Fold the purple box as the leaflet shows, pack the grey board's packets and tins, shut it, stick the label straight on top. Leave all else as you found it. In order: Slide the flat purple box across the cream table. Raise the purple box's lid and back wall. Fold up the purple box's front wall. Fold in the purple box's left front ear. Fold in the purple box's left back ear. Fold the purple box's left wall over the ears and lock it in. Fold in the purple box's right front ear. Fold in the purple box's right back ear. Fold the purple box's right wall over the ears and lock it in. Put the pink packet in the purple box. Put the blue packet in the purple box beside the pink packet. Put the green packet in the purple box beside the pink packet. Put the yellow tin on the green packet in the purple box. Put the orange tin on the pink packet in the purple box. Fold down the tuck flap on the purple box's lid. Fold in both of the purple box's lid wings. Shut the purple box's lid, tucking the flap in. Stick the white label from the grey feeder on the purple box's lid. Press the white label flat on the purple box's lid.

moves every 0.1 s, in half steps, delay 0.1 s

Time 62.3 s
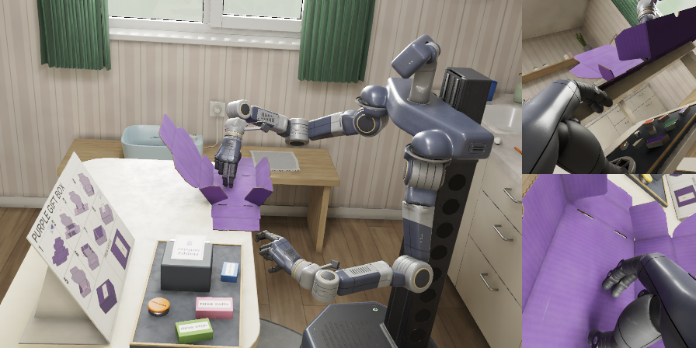C525 R491724706499600501480501402052t515514625i524581625m506579625r490540566l479539560e544706774 L522744626441557558540582460084t515503625i524404625m507404625r490460566l478460559e624747614

L489472508499500499500
Ri499498500 L492464503497500497500
L492462503496500496500
L490454510493496493500
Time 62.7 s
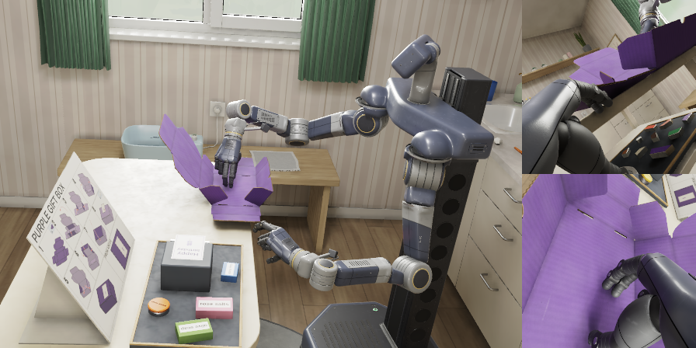C525 R491724706499600501480500402052t515513625i524581625m506579625r490540566l479539560e544706774 L520737629442558557541581459084t515503625i524404625m507404625r490460566l478460559e623747613

Ri499497500 L487446521493492490500m499499501
Rt502505499m500500501 L487452527494488492500
L492464528496484493500e518510530
Ri500497500 L493468530496482493500e521510535
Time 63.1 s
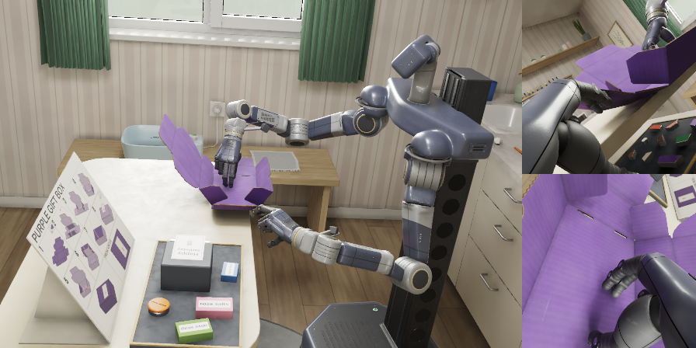C525 R491724706499600500480500402052t514513624i524581625m506579625r490540566l479539560e544706774 L519726633442564550549577459084t515503625i524404625m506404626r490460566l478460559e622746610

Rt503506500 L493470530494482494500m501499499e516510538
Ri500496501 L493472535496482493500m501500499
Rt503506501i500496500 L493472538496480493500
Rm500501501 L494472540496478493500
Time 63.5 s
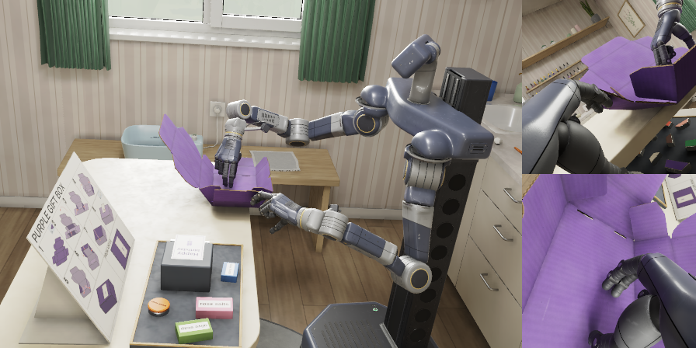C525 R491724706499600499480499402052t515513624i524580626m506579625r490540566l479539560e544707774 L519718640439569538559572464084t515503625i524404626m506403625r490460566l478460559e623747612

Rt503507501i499496500 L494474537496478493500
L493486521497486494500
L492498506500496497500i500498499
hold
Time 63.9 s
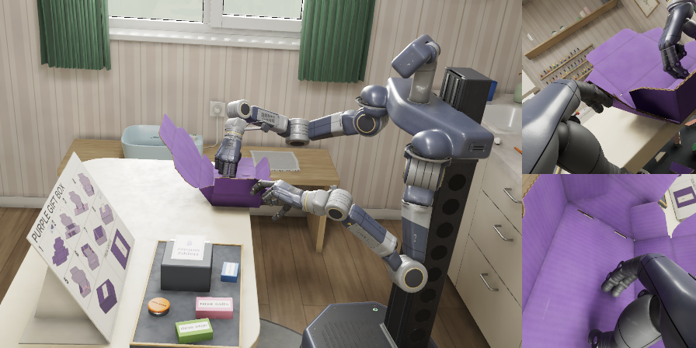C525 R491724706499600500480500402049t515514625i524578626m506580626r490540566l479539560e544707774 L519713645437572528566569470084t515503625i524405626m507404625r490460566l478460559e621747613

L493506501
R496536501i500500499
L493504504499498499500
Rm501500500 L494498520497490494500
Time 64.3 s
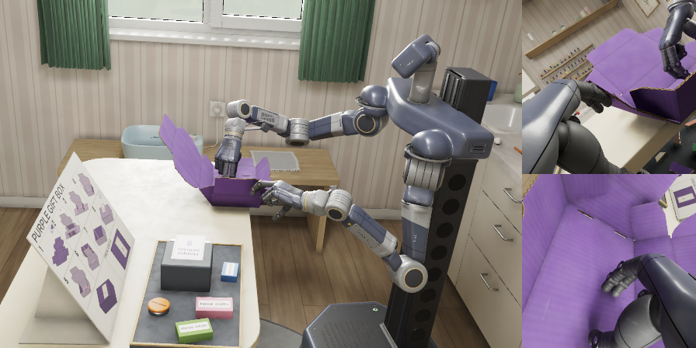C525 R491724706499600500480500402049t515514625i523577625m506580626r490540566l479539560e544706774 L519713645437572529566569470085t515503625i523403625m507404625r490460566l478460559e621747613

Rt503506500i500502501 L494490537497480492500i501499500
L494486542497474492500
Ri500501500 L493486541497472492500
Rm500499500 L496490533504470496500
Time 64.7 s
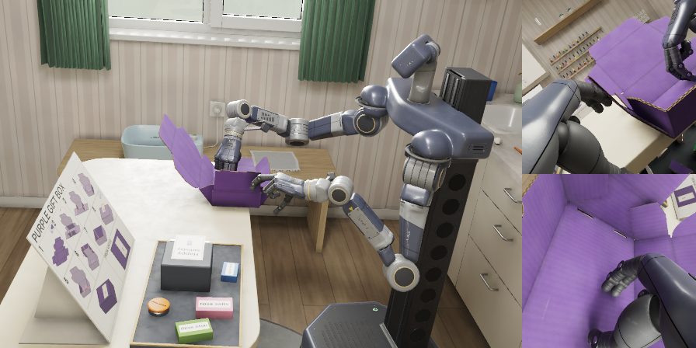C525 R491724706499600500480500402050t515515625i523578625m507580625r490540566l479539560e544706774 L519710652437576517573565480085t515503625i524403625m507404625r490460566l478460559e616747614

Ri500501500m499499500 L497498525511470500500
L497502523513472501500i500500501
Ri500502501 L497502523511472503500
L497504523511470503500
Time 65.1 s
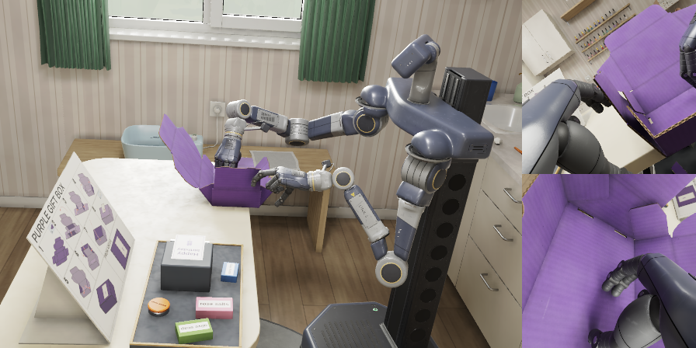C525 R491724706499600501480500402050t515515624i523578625m506580625r490540566l479539560e544706774 L520709657435575509576565502085t515503625i523403626m507404625r490460566l478460559e610747618

Ri501502500 L497504525511470503500i501500500
Rm500499500 L496504527511472503500
Rt502505500 L496504527510472501500
L493504530508470503500
